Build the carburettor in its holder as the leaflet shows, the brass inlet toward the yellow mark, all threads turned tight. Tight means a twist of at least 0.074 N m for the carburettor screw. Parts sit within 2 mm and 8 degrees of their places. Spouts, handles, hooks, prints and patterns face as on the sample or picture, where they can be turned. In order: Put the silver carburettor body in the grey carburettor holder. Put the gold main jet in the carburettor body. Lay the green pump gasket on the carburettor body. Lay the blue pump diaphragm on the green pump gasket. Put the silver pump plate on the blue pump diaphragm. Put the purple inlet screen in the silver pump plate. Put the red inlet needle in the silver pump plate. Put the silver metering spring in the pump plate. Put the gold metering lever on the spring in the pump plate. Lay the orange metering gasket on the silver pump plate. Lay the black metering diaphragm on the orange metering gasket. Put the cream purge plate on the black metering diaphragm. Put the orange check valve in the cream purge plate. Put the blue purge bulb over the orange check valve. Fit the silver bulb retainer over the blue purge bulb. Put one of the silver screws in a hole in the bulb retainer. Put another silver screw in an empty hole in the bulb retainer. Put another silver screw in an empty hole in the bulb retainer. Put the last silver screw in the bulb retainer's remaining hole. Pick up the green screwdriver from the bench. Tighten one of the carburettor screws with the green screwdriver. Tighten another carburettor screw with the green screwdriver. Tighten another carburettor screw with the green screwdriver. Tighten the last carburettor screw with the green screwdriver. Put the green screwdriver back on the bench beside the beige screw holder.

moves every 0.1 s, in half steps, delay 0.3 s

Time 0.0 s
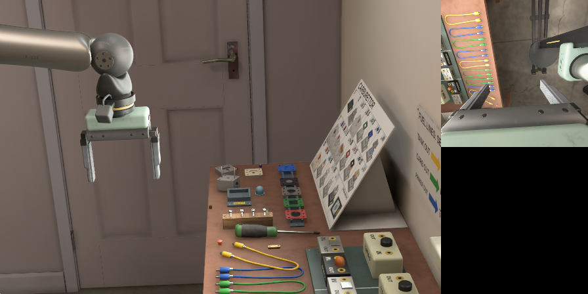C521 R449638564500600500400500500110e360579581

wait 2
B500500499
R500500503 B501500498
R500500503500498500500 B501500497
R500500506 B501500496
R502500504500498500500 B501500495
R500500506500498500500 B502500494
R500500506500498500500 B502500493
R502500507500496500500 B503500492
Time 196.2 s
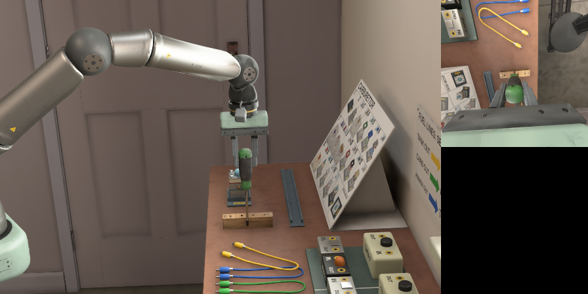C521 R507674661499600499400499501032e428591626

R501500503504500499497
R501500503504500499494
hold
hold
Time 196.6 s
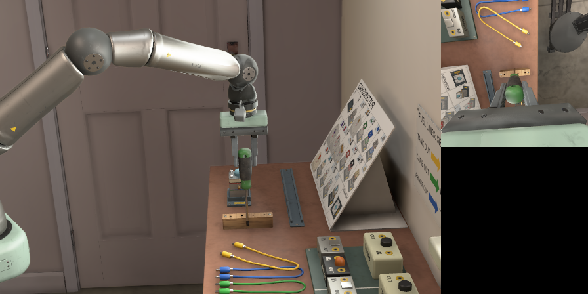C521 R507674661500600499400500501032e427591626

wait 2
R501510504
R501522504
hold
R499508502
hold
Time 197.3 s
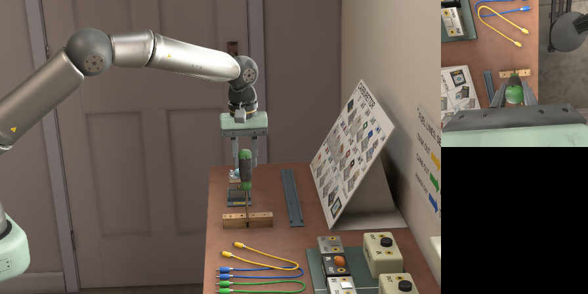C521 R507675662500600499400500501032e428591626

hold
R501498498
R500484494504498501500
R496456494502496501500
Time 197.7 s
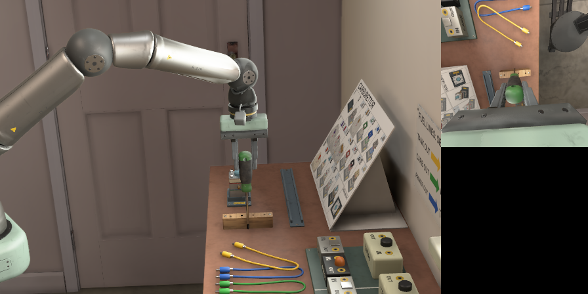C521 R507676661500600499400500501032e428592626

R493434502500488500500
R490430528500464500500
R487436555500438500500e496496511
R484446573500424500500
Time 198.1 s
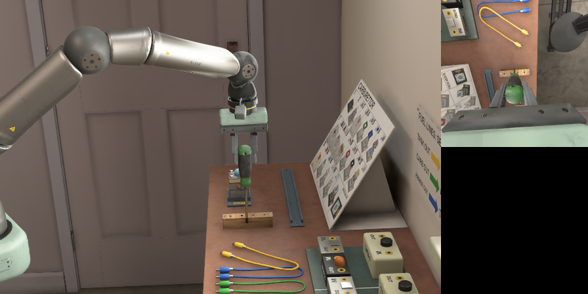C521 R506669661500600500400500498032e427590625

R484460579500418500500
R487472583501416498500
R487480584503416499500
R487486583500416500500
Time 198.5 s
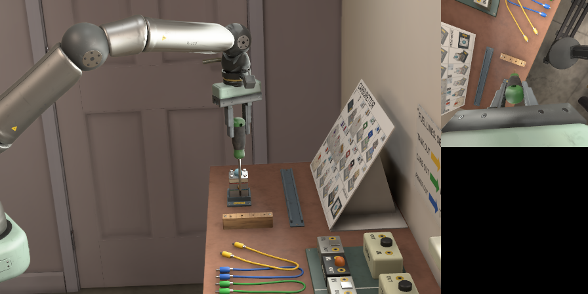C521 R503656674499600500413499452032e425589628

R488492581500416500500
R488498570500428500500
R491502554500444500500
R495506537502464501500
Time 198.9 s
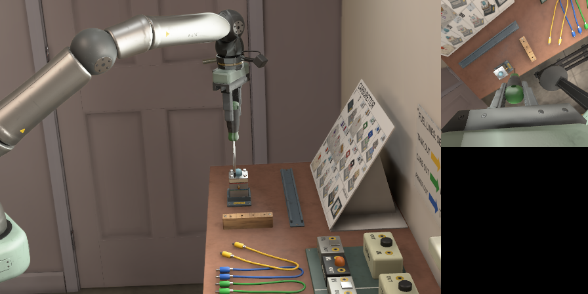C521 R501652692500600500460499408032e428594637

R498508518500480500500
R498504506501492498500
hold
hold
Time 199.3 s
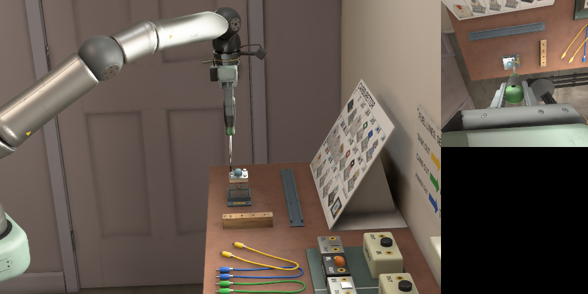C521 R499653703499600500497500400032e429599645

hold
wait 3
R498504499
R498510499
R498516499
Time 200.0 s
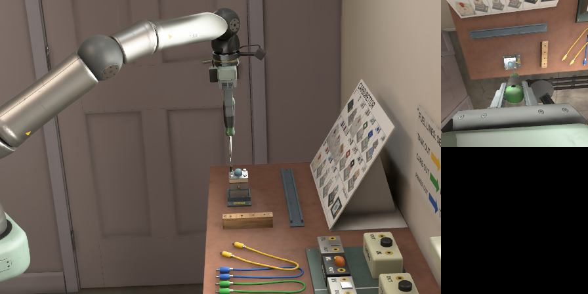C521 R499654703500600500499500400032e429599645

R500520500
R500512500
hold
R500506500499500502500
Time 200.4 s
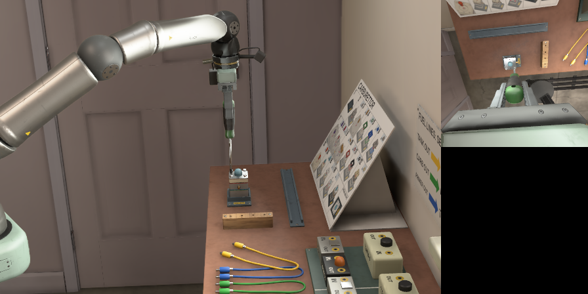C521 R498656703500600500499500400032e429599644

hold
hold
R500506500499548502500
R500506500499594502500
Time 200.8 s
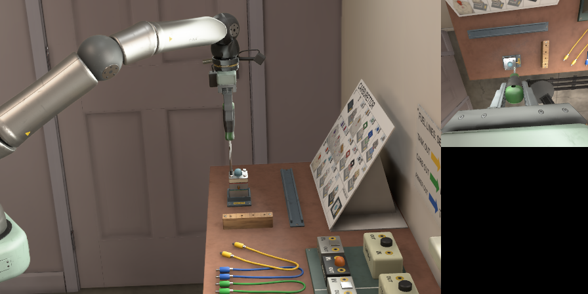C521 R498657703500600500499500400032e430599644

R498506499499610502500
R498506499500612500500
R498506499500612500500e496494505
R499506502499612502500
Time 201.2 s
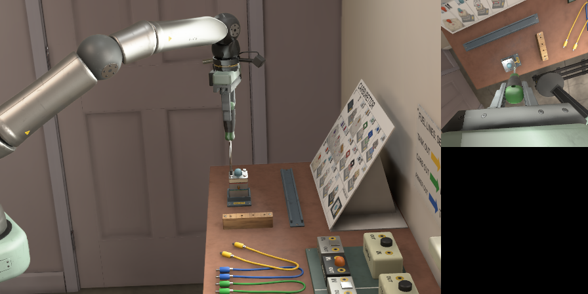C521 R498657703500600500464500407032e429599645

R499506502499612502500
R497506501500612500500
R497506501500612500500
R499506502500612500500
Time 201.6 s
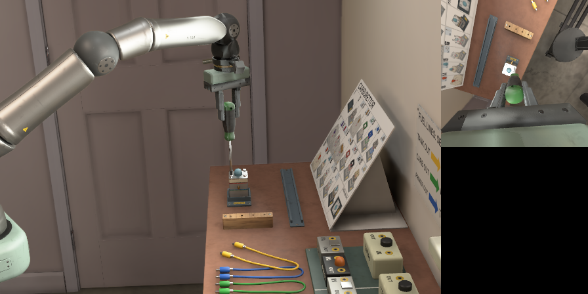C521 R498657703500600500406500466032e427597647

R499506502500612500500
R499506502500612500500
R499506502500612500500
R499506504500612500500
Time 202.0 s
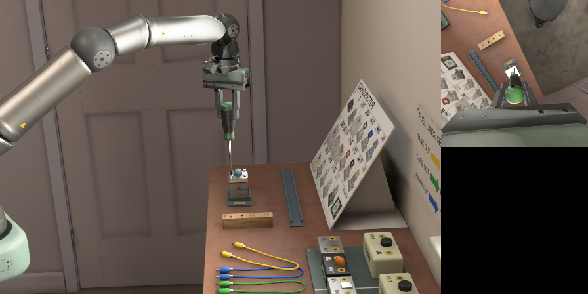C521 R498657703499600500413500549032e425595650

R499506502500612500500
R501506503500612500500
R501506503500612500500
R501506503498612499500
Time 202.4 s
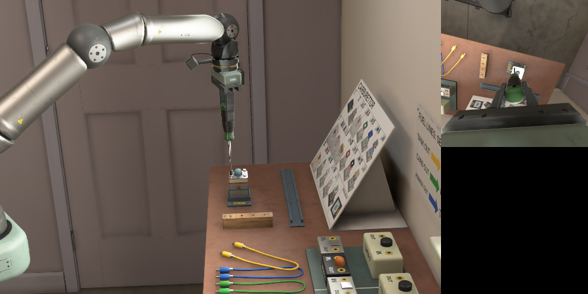C521 R497657703499600500479500598032e422594653

R501506503498612499500
R501506503498612499500e494500511
R502506501498612499500
R502506501500604500500
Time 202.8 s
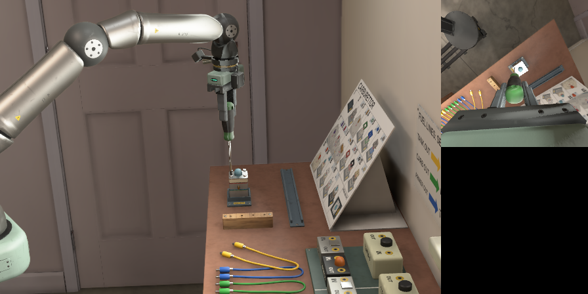C521 R497657703499600501552500586032e420594657

R502506501500566500500
hold
hold
hold
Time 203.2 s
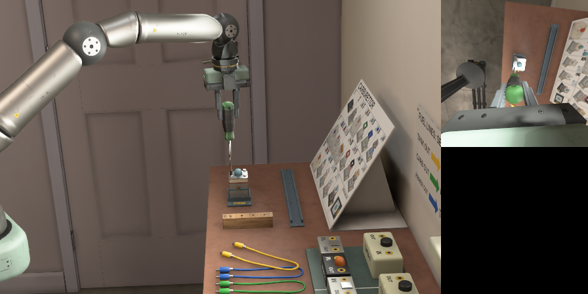C521 R498657704500600501600500509032e419594660

R499496502498484499500
R497488501498460499500
R498486499500426500500
R499492497502398501500
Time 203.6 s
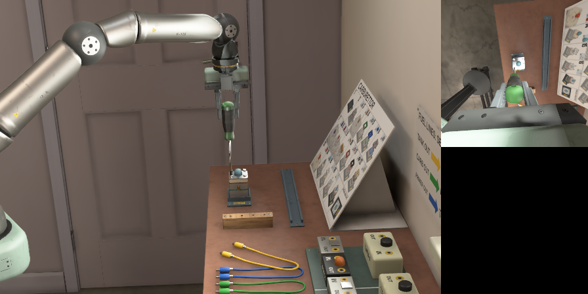C521 R498657704500600501600500499032e419594660

R499500497502388501500
R498500499500386500500
R498498499500384500500
R501500498500384500500
